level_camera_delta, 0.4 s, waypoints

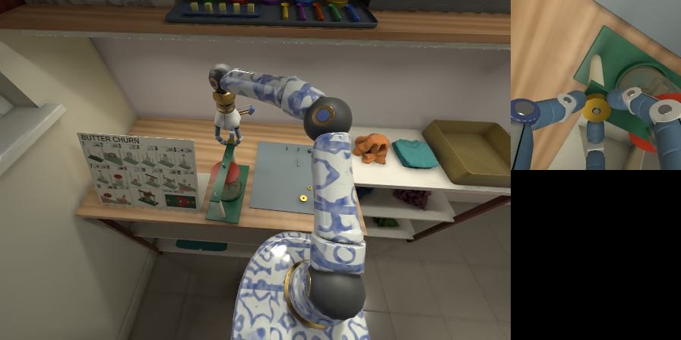R -96 545 532, 0 100 0, -12 0 -99, 23, tips 0 -19 146, 17 10 147, -18 10 147. Base. Camera 737, 0 81 58, 100 0 0

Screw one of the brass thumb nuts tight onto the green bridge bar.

R501500500500536500483t500519490i474485483m526486483 B500500500
